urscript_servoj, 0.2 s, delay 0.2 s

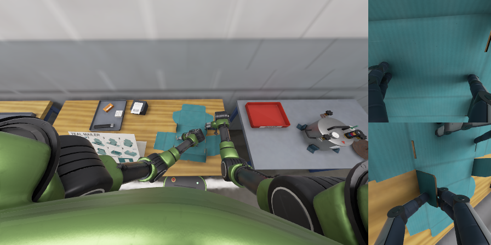R joints -5 12 70 -11 -79 -80, 541 -130 61, 8 50 -86, 0 87 50, 0, tips 0 -9 145, 12 8 146, -12 10 146. L joints -40 10 62 -35 -92 -52, 422 21 11, 7 -2 -100, 14 99 -1, 126, tips 0 83 140, 12 -84 141, -12 -81 142. Torso joints 797. Base. Camera 93 7 983, 46 6 -89, 12 -99 0
servoj([-0.0935, 0.2012, 1.2150, -0.1875, -1.3731, -1.3926]) # right
rq_move(254) # right
set_thumb([0.000, -0.009, 0.145]) # right
set_index([0.012, 0.008, 0.146]) # right
set_middle([-0.012, 0.010, 0.146]) # right
servoj([-0.6987, 0.1674, 1.0880, -0.6083, -1.6094, -0.8990]) # left
rq_move(0) # left
set_thumb([0.000, 0.083, 0.140]) # left
set_index([0.012, -0.084, 0.141]) # left
set_middle([-0.012, -0.081, 0.142]) # left
set_torso([0.797])
set_base([0.000, 0.000, 0.0000])

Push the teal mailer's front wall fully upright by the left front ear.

servoj([-0.1160, -0.0058, 1.5121, -0.2066, -1.3589, -1.2899]) # right
rq_move(255) # right
set_thumb([0.000, 0.002, 0.140]) # right
set_index([0.012, 0.001, 0.143]) # right
set_middle([-0.012, 0.003, 0.143]) # right
servoj([-0.7003, 0.1772, 1.0469, -0.6100, -1.5901, -0.8841]) # left
set_thumb([0.000, 0.073, 0.145]) # left
set_index([0.012, -0.075, 0.145]) # left
set_middle([-0.012, -0.075, 0.145]) # left
set_base([0.000, 0.000, 0.0001])
